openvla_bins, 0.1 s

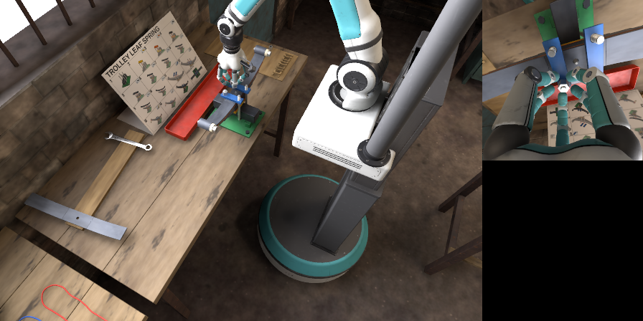R -32 -310 1262, 0 53 85, -99 -11 7, 29, tips 0 -23 147, 22 -7 146, 13 19 146, -13 18 146, -22 -7 147. Base. Camera 1923, 0 -53 -85

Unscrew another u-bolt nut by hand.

128 128 128 128 149 162 47 128 128 128 128 128 128 128 128 128 128 128 128 128 128 128 128 128 128
